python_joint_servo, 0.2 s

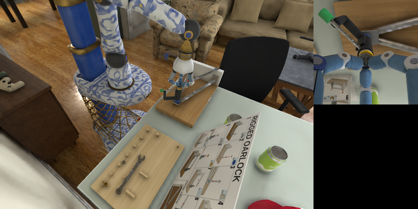R joints 66 16 75 111 -16 66 -34, 431 2 923, -1 1 -100, 64 77 0, 10, tips 0 -13 132, 11 6 133, -11 6 132. Torso joints 394. Base. Camera 605 -555 1407, -32 60 -74, 87 49 2
arm.servo_j([1.146, 0.275, 1.317, 1.942, -0.282, 1.150, -0.601])
arm.gripper.move(0.010)
arm.move_thumb(0.000, -0.013, 0.132)
arm.move_index(0.011, 0.006, 0.133)
arm.move_middle(-0.011, 0.006, 0.132)
torso.move(0.394)
base.move(0.000, 0.000, 0.000)

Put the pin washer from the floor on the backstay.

arm.servo_j([1.139, 0.279, 1.312, 1.949, -0.287, 1.141, -0.596])
arm.gripper.move(0.000)
arm.move_thumb(0.000, -0.011, 0.131)
arm.move_index(0.009, 0.005, 0.132)
arm.move_middle(-0.008, 0.004, 0.129)
